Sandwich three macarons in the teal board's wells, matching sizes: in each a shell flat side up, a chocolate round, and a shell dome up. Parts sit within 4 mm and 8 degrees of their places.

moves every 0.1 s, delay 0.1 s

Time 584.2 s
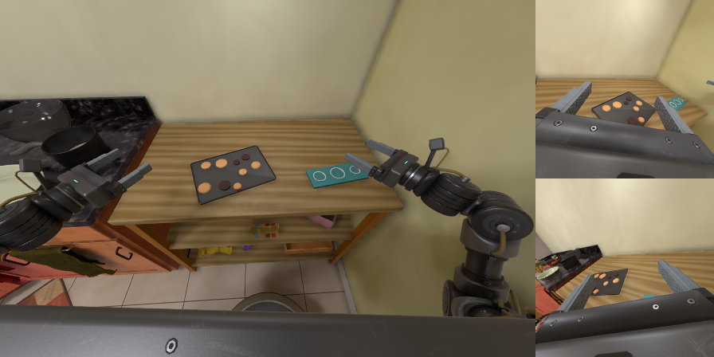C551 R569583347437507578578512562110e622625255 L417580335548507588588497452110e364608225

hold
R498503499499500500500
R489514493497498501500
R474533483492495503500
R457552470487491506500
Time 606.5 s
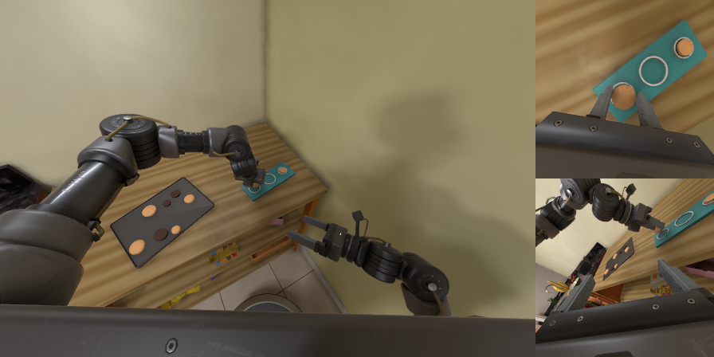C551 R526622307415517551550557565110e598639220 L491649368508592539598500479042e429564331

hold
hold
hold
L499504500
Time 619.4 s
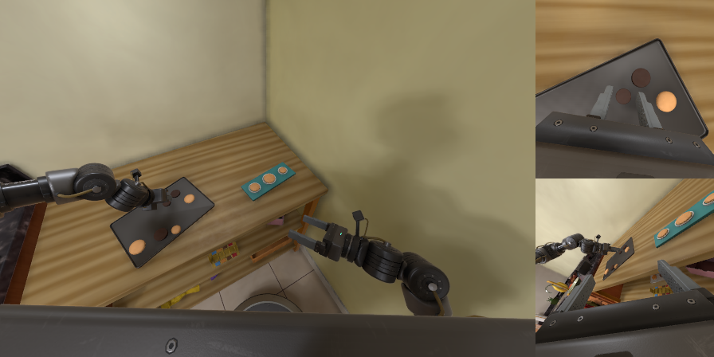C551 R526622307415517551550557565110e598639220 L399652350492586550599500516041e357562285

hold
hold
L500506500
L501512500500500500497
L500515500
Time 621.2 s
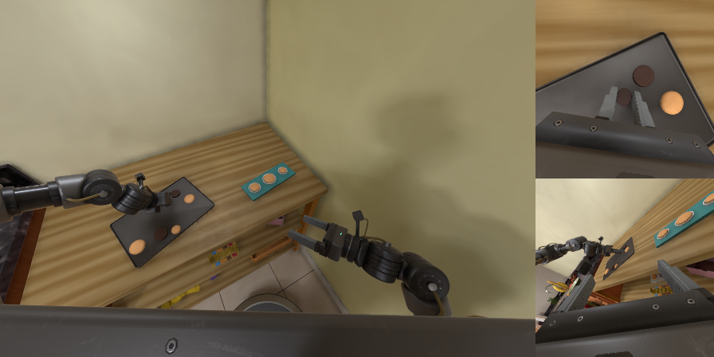C551 R526622307415517551550557565110e598639220 L400657351492586550599500516026e358565285

L500492500
L502482500
L511470504500501500500
L523464508500503500500
L538469514500505500500
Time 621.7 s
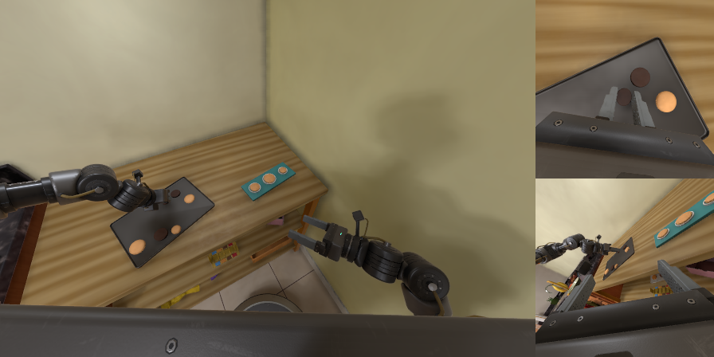C551 R526622307415517551550557565110e599639220 L402649351493586550599500515026e359561287

L549481518500506501500e528491542
L556492521499506501500
L558496522500506500500
L557498520500506500500
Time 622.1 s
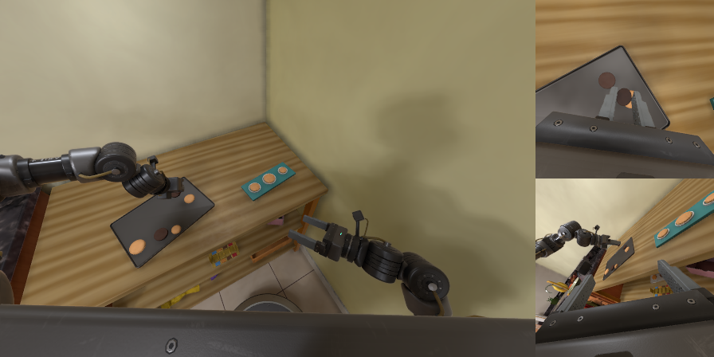C551 R526622307415517551550557565110e598639220 L419642357496586550600500508026e368559300

L557499520500507500500
L557499520500507500500
L558500520500507500500e547500532
L558499520500506500500
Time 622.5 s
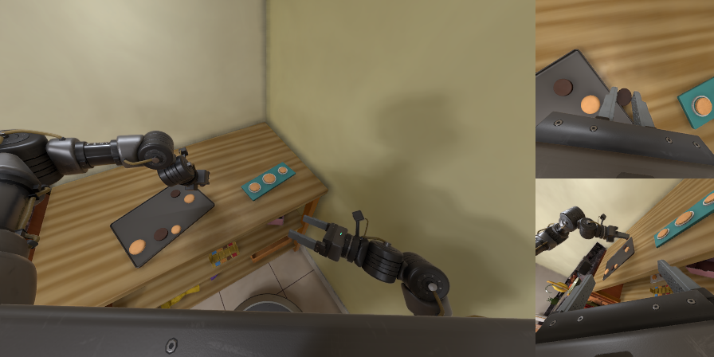C551 R526622307415517551550557565110e598639220 L441642365500586550600500499026e385561315

L558498520500506500500
L557499520500506500500
L557499520500507500500
L557499520500507500500
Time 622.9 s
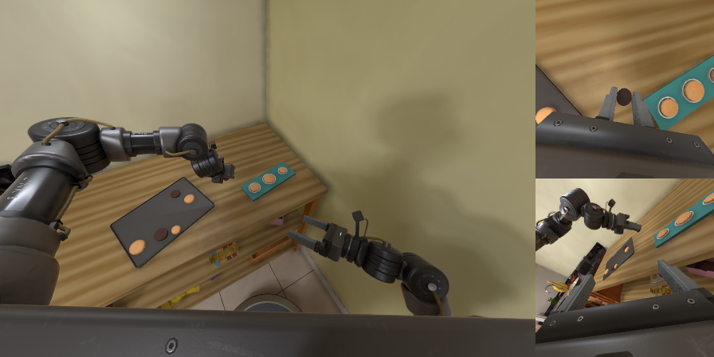C551 R526622307415517551550557565110e598639220 L464642373504587550600500491026e404561325

L557499520501506500500
L558499520501506499500
L557498520500506499500
L556498520500507500500
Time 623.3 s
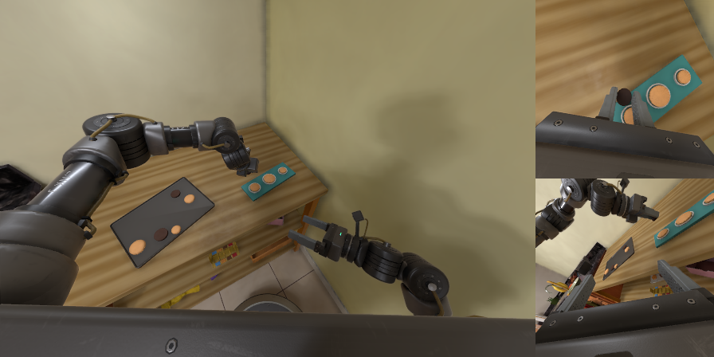C551 R526622307415517551550557565110e598639220 L490642382510586549598500481026e429563331

L557499520500507500500
L556502519501506500500
L553505518501506499500
L543511515501505500500
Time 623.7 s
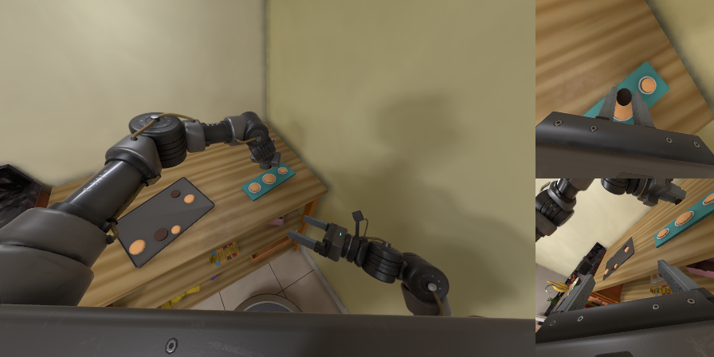C551 R526622307415517551550557565110e598639220 L510642388513587548596500473026e447563331

L530516512501504500500
L516519506
L505517503
L499510501
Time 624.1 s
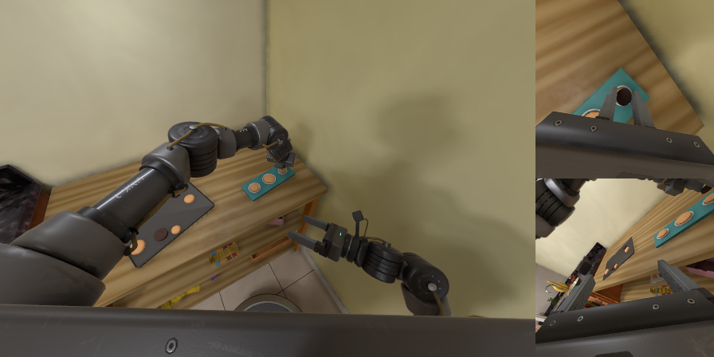C551 R526622307415517551550557565110e598639220 L523647393516586548595500468026e463567327

hold
hold
L500500500
hold
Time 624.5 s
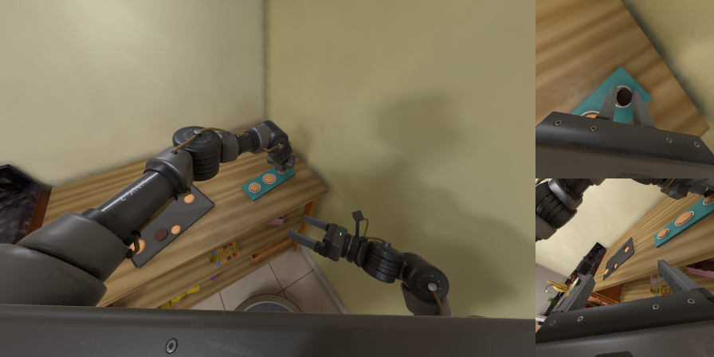C551 R526622307415517551550557565110e598639220 L523650393516586548595500468026e464569327

L500502500
L499507500
L500509500
L500507500
L500504500499500500515
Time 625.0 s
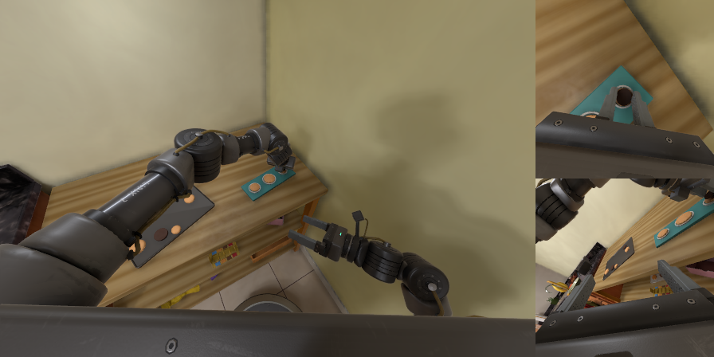C551 R526622307415517551550557565110e598639220 L523652393516586548595500468026e465571326

hold
hold
hold
hold
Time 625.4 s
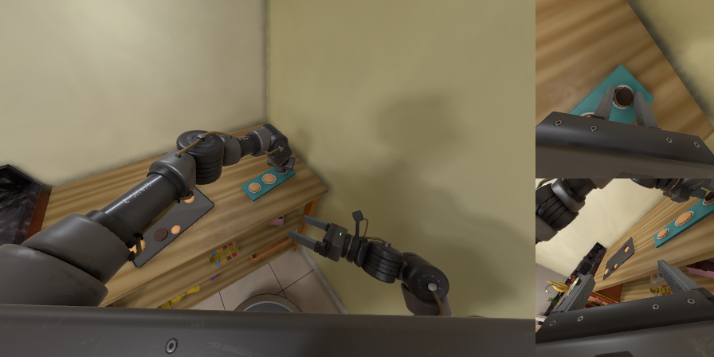C551 R526622307415517551550557565110e598639220 L523653393516587547595500468041e465571326

hold
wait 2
L499490500
L495480499
L480474495500498500500
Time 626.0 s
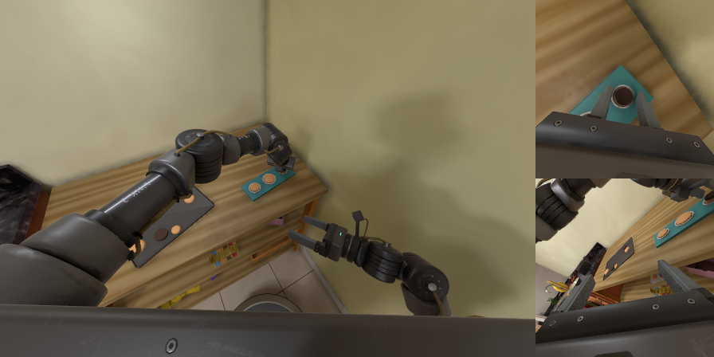C551 R526622307415517551550557565110e598639220 L523651393516587547595500468041e465571326

L463476490500496500509e453480513
L448484487499495500500
L442492485498495500500
L441499484498494500500
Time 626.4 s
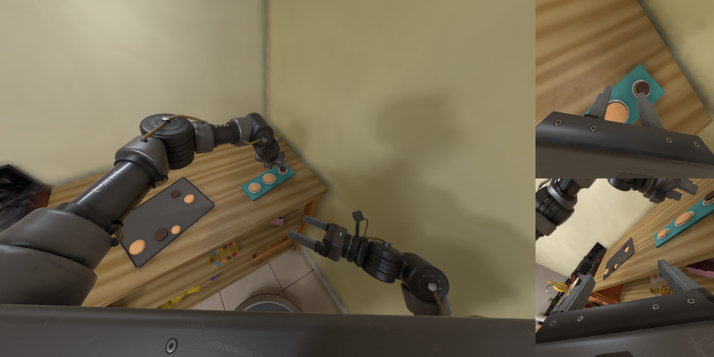C551 R526622307415517551550557565110e598639220 L508643389514587548596500473050e449563331

L441500484498494500500
L441501484498494500500
L441501484498494500500
L442501485498494501500
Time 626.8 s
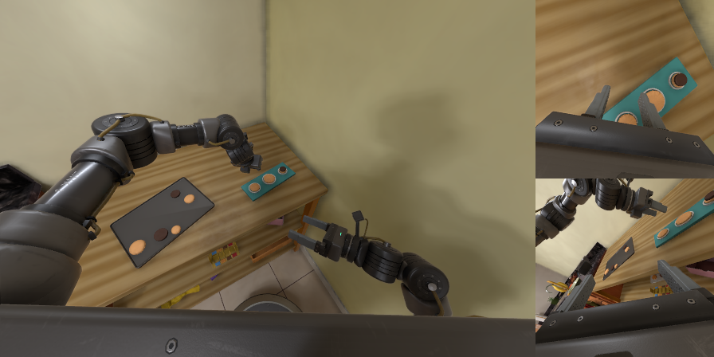C551 R526622307415517551550557565110e598639220 L485643383510588547598499480050e426563331

L442501485498494501500
L442501485498494500500e454493485
L442501484498494500500e453494482
L442500484498494500500
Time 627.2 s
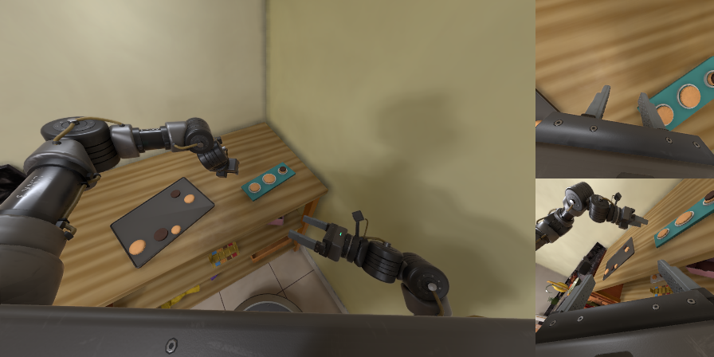C551 R526622307415517551550557565110e598639220 L462643377506589546599499489050e406561326

L441500484498494500500
L442501484498494500500
L442501484498494501500
L443501484498494501500
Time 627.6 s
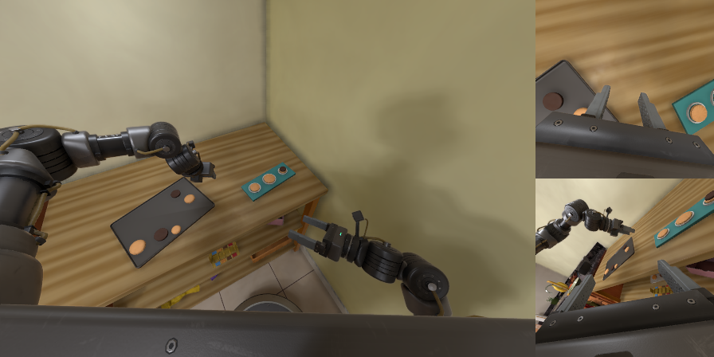C551 R526622307415517551550557565110e598639220 L439643371502590544600499497050e387560317

L442501484498494500500
L444504485498494500500e464496468
L447507485498494500500e470497470
L457513489499495501500e479501477
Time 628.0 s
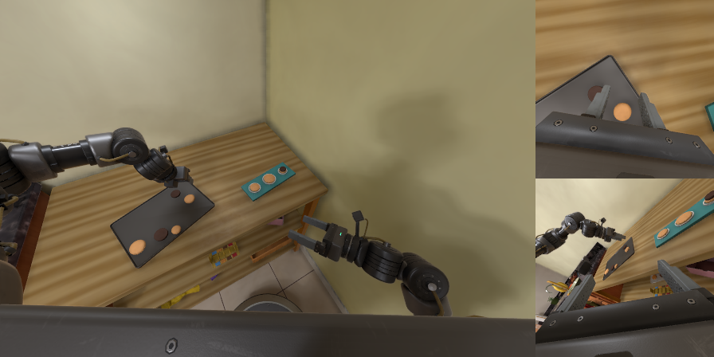C551 R526622307415517551550557565110e598639220 L416644365498591542600499505050e372559304

L468518492
L483519495500498500500
L493516498500499500500
L499510500
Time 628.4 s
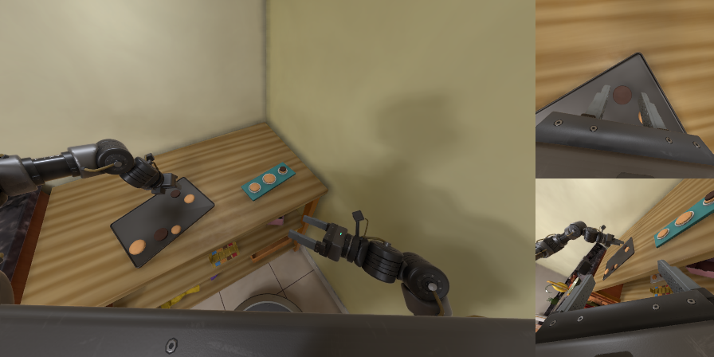C551 R526622307415517551550557565110e598639220 L405651362496591541600500510050e365561297

hold
L501500500
hold
hold
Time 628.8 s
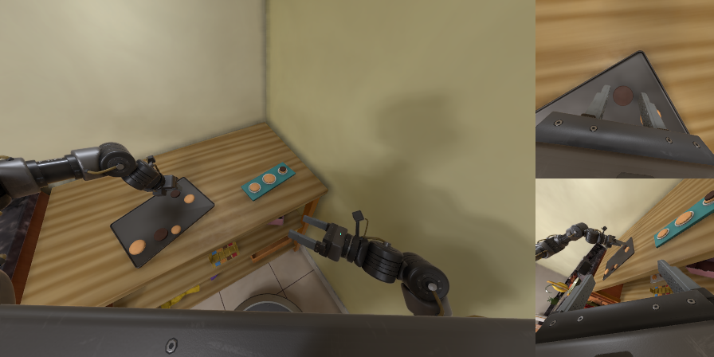C551 R526622307415517551550557565110e598639220 L405652363496591541600500509050e365562297

L500506500
L500512500500500500497
L500514500
L501511500
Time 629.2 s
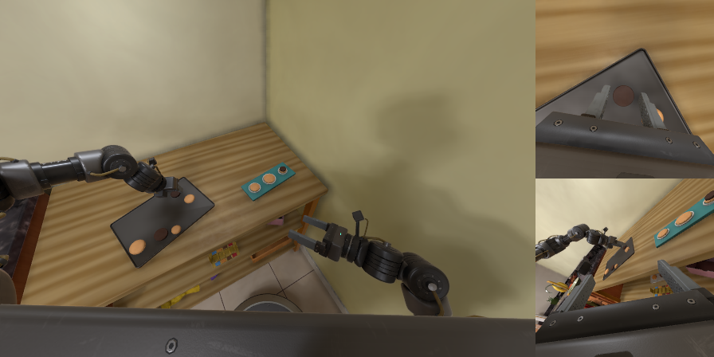C551 R526622307415517551550557565110e598639220 L405655362496591541600500510050e366563297

hold
hold
hold
L500500500
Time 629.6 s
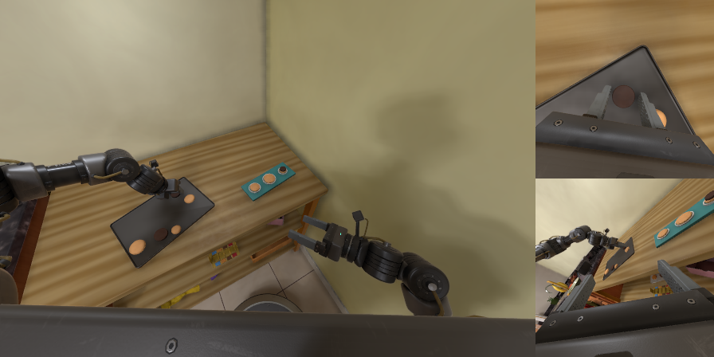C551 R526622307415517551550557565110e598639220 L405658362496591541600500509047e366565297

L500500500500500500497
hold
L500500500500500500497
hold
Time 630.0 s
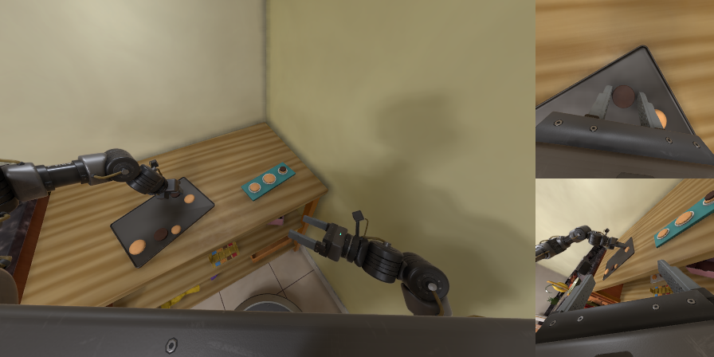C551 R526622307415517551550557565110e598639220 L405658362496591541600500509041e366565297

L500500500500500500497
hold
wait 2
L500500500500500500497
L500500500500500500496
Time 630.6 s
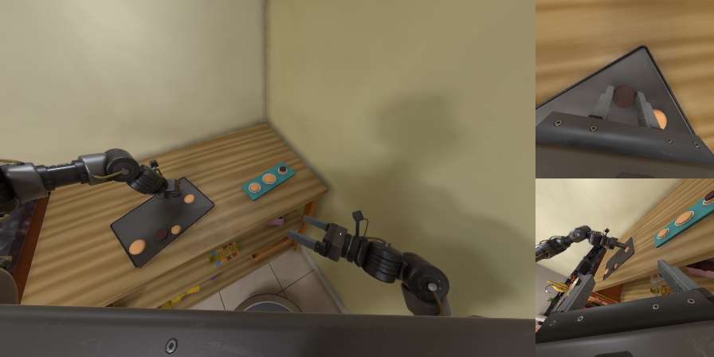C551 R526622307415517551550557565110e598639220 L405658362496591541600500509038e366565297

hold
hold
L500492500
L501483500
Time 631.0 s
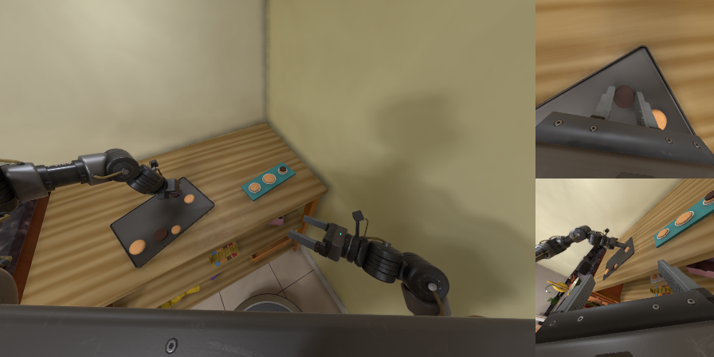C551 R526622307415517551550557565110e598639220 L405658362496591541600500509034e366565297

L509472501500501500500
L519467501500503500500
L535469504500504500500
L547478504500505500500
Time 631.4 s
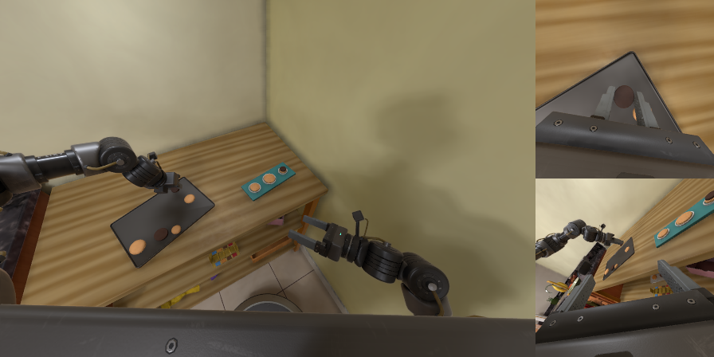C551 R526622307415517551550557565110e598639220 L410647363497591541600500507034e366561298

L555489505500505500500e530494532
L556495505499505500500
L556498504499505500500
L557498504500506500500
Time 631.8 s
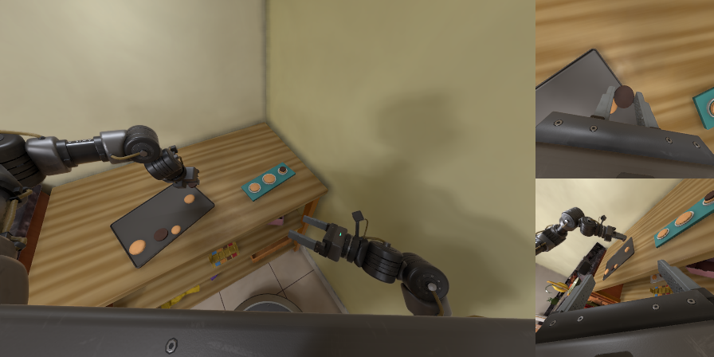C551 R526622307415517551550557565110e598639220 L431642364500591541600500500034e377558309

L556499504500506500500
L557499504500506500500
L557499504500506500500
L556499504500505500500e546500522
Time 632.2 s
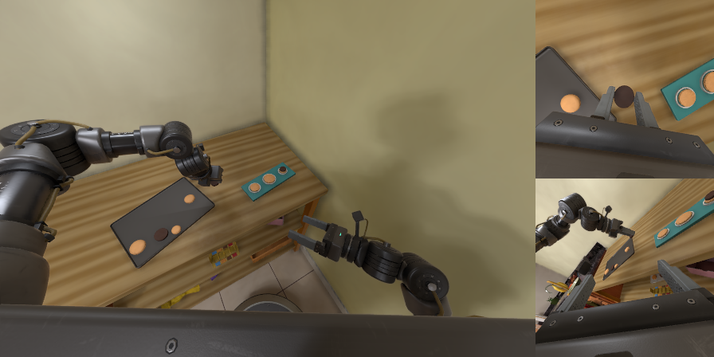C551 R526622307415517551550557565110e598639220 L453642366503591540600500492034e393560320

L556499504500505500500e548498520
L556499504500506500500
L554502504500506500500
L551506503500505500500
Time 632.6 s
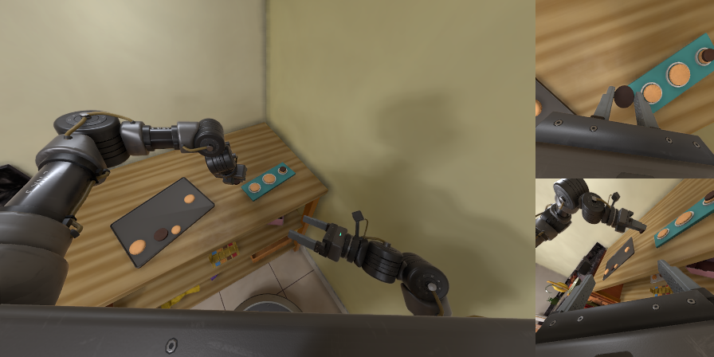C551 R526622307415517551550557565110e598639220 L478642367506591540599500483034e416560329

L540513503500504500500
L528517502
L514518501
L505515500501501499500
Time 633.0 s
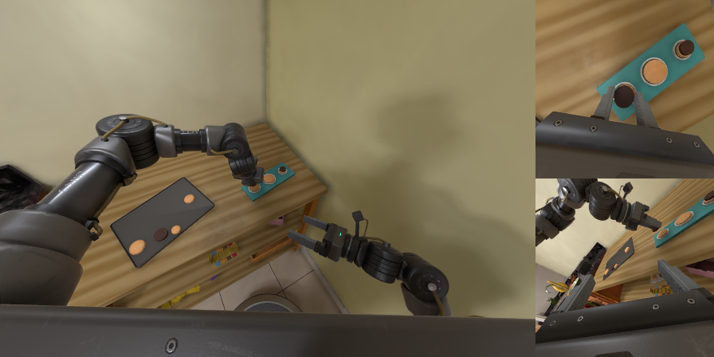C551 R526622307415517551550557565110e598639220 L491648368508592539598501480034e428565331

L500508500
hold
L500500500500500500500
hold
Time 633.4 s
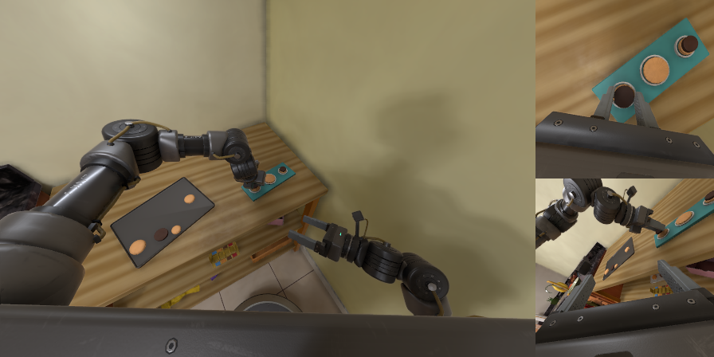C551 R526622307415517551550557565110e598639220 L491650368509591540598500479034e428566330

hold
L500504500
L500508500
L500509499
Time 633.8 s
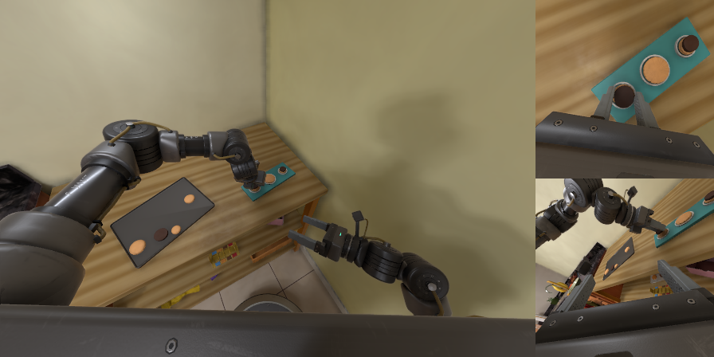C551 R526622307415517551550557565110e598639220 L491652368508591540598500479034e428567330

L500506500500500500516
hold
hold
hold
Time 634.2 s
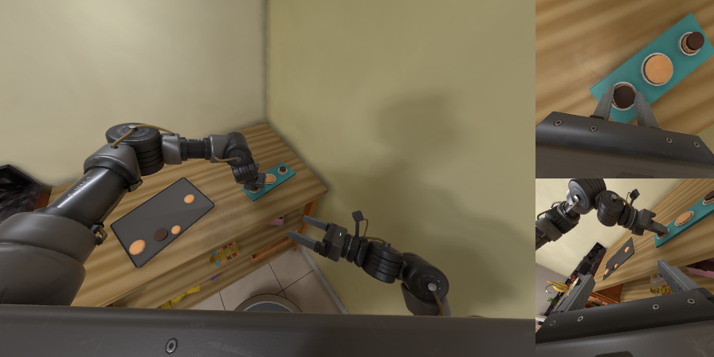C551 R526622307415517551550557565110e598639220 L491653368508591540598500479043e428568330

hold
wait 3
L499490499
L495480497
L482474489500501500500
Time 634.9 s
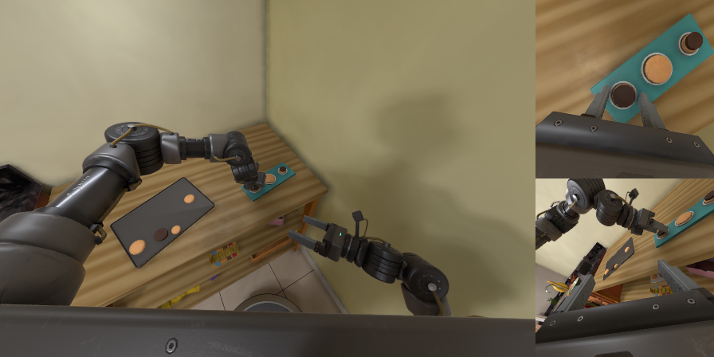C551 R526622307415517551550557565110e598639220 L490650368508591540598500479050e427566330

L468477480500502500508
L455485473500502500500
L449492470500503500500e447491486
L447498468499503500500e444493482
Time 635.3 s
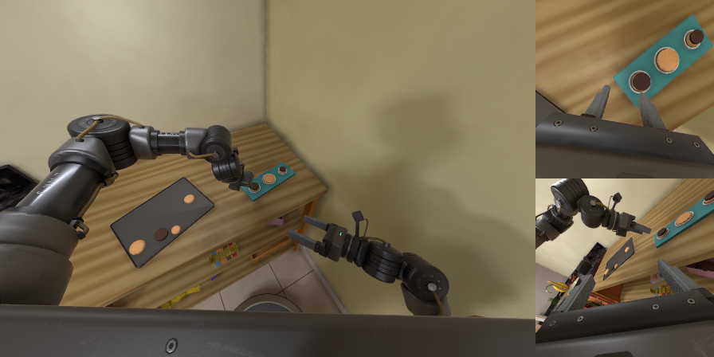C551 R526622307415517551550557565110e598639220 L478643360510591540597500477057e416562329

L448500467499503500500
L450501468499503500500
L449501468500503500500
L448501468500503500500
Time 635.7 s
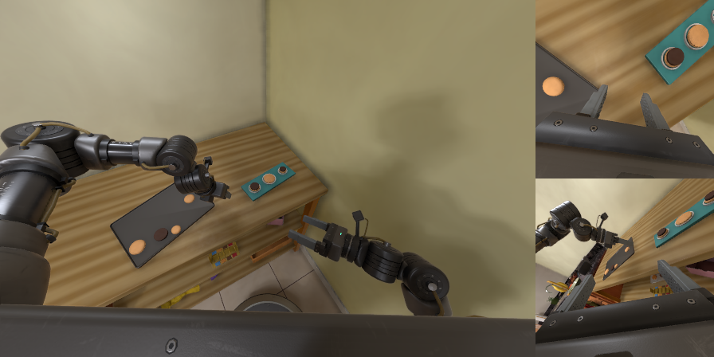C551 R526622307415517551550557565110e598639220 L457643348511591539596500473058e393560320

L448501468500503500500
L449501468499503500500
L450500469499503500500
L449500468500503500500
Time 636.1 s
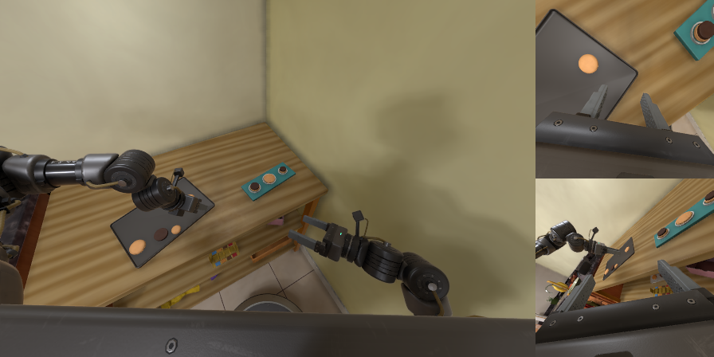C551 R526622307415517551550557565110e598639220 L437643335513591539595500469058e372561304

L449501468500504500500
L450504468
L453507471500503500500
L462513476
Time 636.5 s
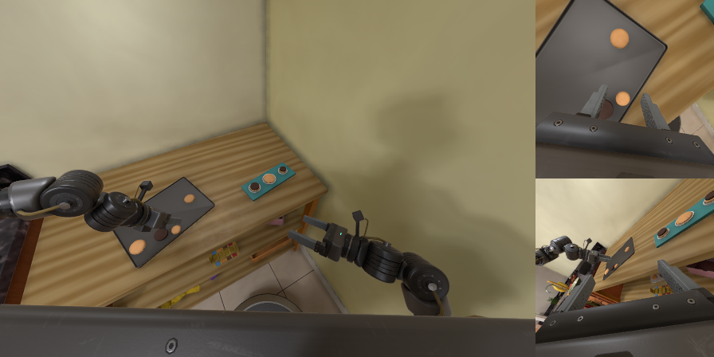C551 R526622307415517551550557565110e599639220 L417644323515591538594500465058e353560277

L471518483500502500500
L485519491
L494516497
L500510500
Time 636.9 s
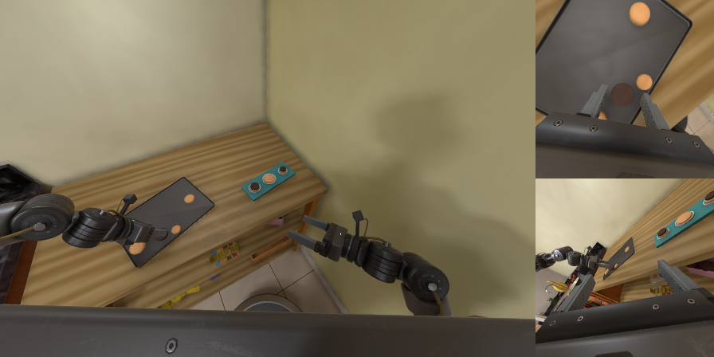C551 R526622307415517551550557565110e598639220 L406651317516591538593500463058e347559261

hold
hold
hold
L500506500
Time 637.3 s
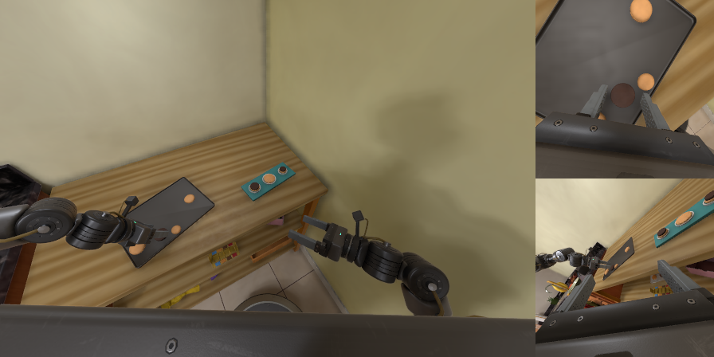C551 R526622307415517551550557565110e598639220 L406652317516591538593500463058e347560261

L500512501500500501497
L500515500
L500511500e502502506
L501506500500501500497
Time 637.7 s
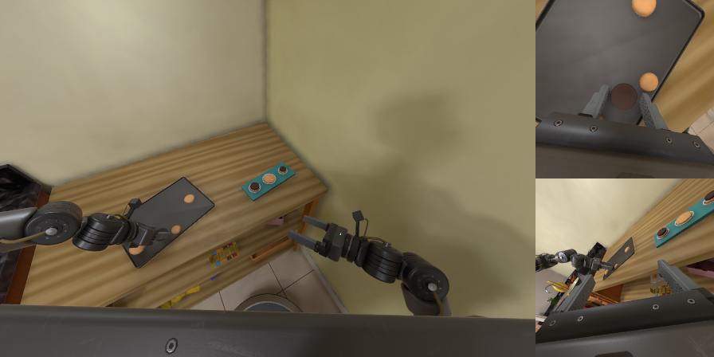C551 R526622307415517551550557565110e598639220 L407657317515591538593500463055e348562262

hold
L500500500500500500497
hold
L500500500500500500497
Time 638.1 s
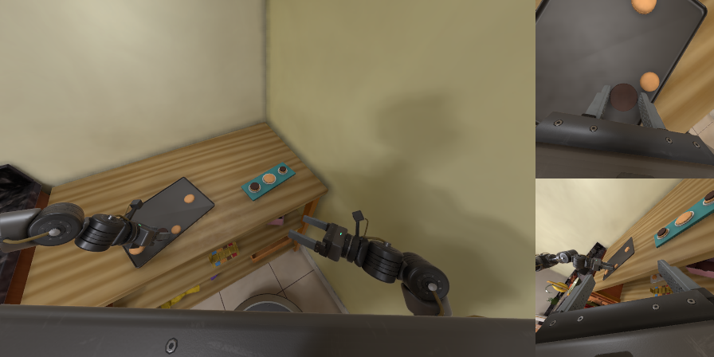C551 R526622307415517551550557565110e598639220 L407658317515591538593500462049e348562264

hold
hold
hold
L500500500500500500497
L500500499500500500496
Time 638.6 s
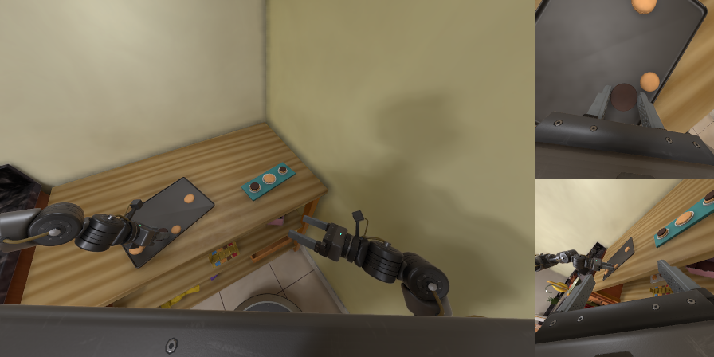C551 R526622307415517551550557565110e598639220 L407658317515591538592500462045e348562263

hold
hold
hold
L500491501
L502481502
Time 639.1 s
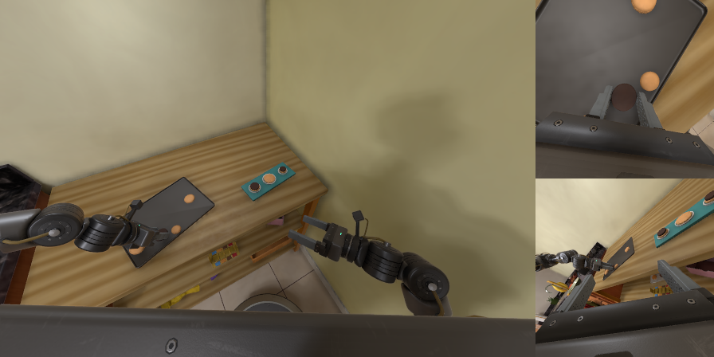C551 R526622307415517551550557565110e598639220 L407658317515591538592500462043e348562263

L510470507500499499500
L521465513
L535470522500499500500
L544481529500498501500
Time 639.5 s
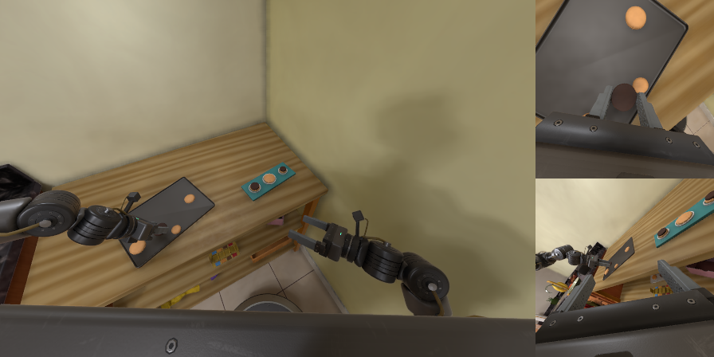C551 R526622307415517551550557565110e599639220 L410648319516591538593499463043e348559266

L550492533
L551496535500498500500e543500571
L551498533
L550498532500498500500
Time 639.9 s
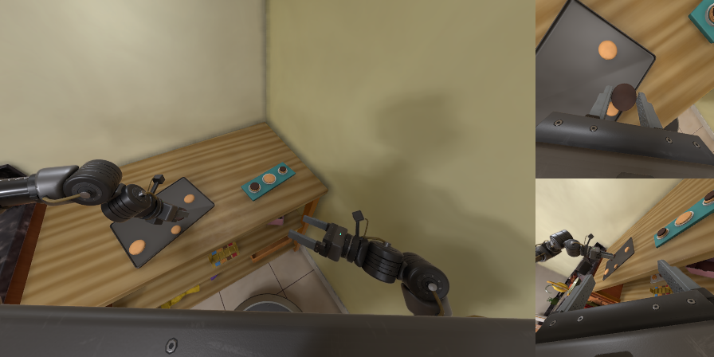C551 R526622307415517551550557565110e598639220 L429642331514591538594500465043e361560291

L551499532
L552499533500498500500
L551499532
L551499532500498500500
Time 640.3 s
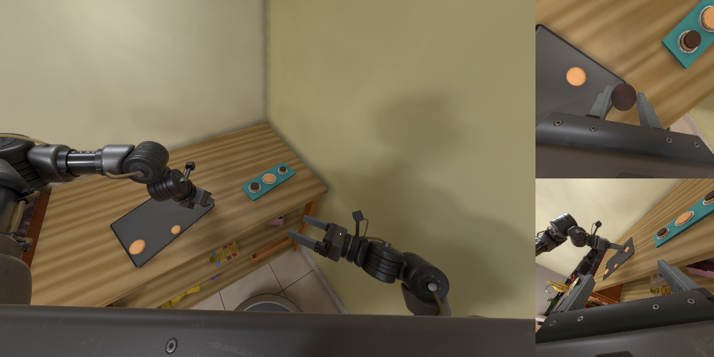C551 R526622307415517551550557565110e598639220 L452642346513592538594500467043e386560316

L550499532
L550499532501499500500e553497526
L550498533501499500500e555496522
L551498533500498500500
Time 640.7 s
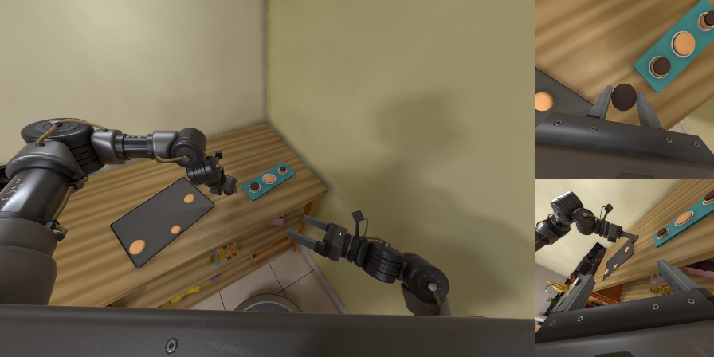C551 R526622307415517551550557565110e598639220 L469642357513592538595500469043e402560325

L551498533500498500500
L550500532
L549502532501499500500
L547505530501498500500
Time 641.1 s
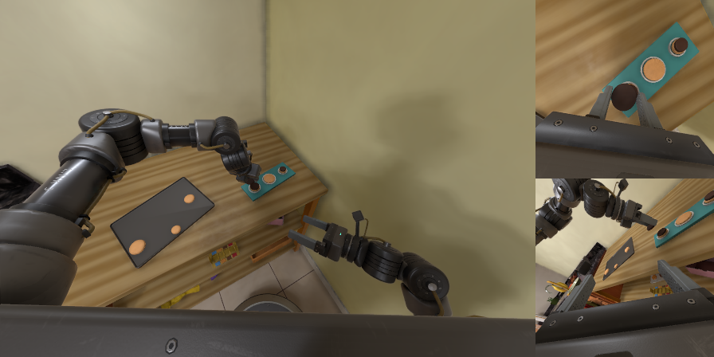C551 R526622307415517551550557565110e598639220 L490642370511592538596500471043e425560331

L539511525
L529517519
L514519511
L504517504
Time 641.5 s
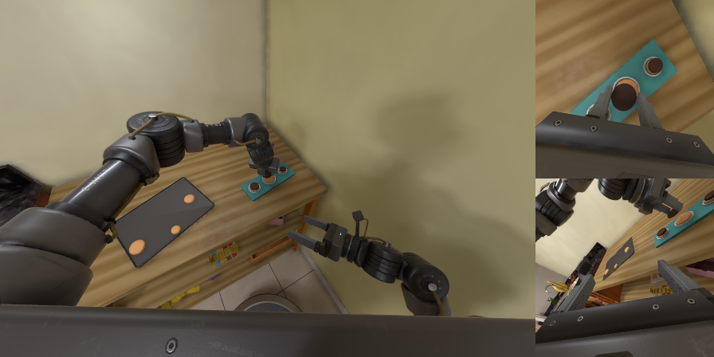C551 R526622307415517551550557565110e598639220 L506645380511592539596500473043e444563331

L499510501
hold
hold
hold
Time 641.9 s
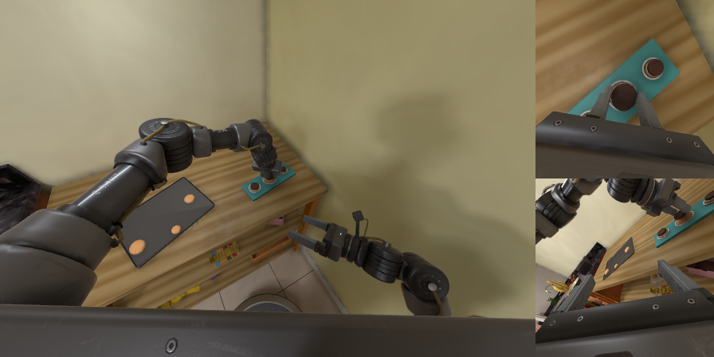C551 R526622307415517551550557565110e598639220 L508650381511591539596500473043e447566331

L499505500
L499509499
L499510499
L500506500500500499516
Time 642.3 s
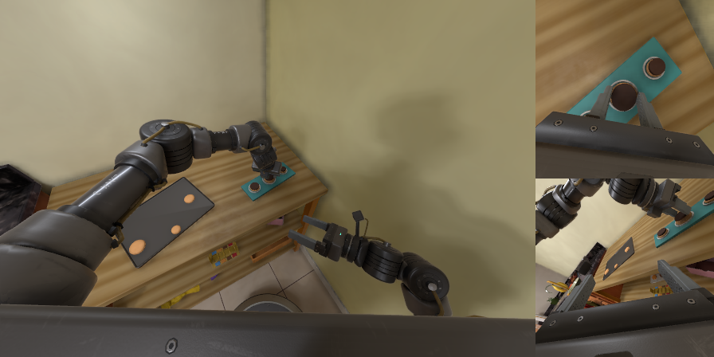C551 R526622307415517551550557565110e598639220 L507652381511591539596500473043e447567330

hold
hold
hold
hold
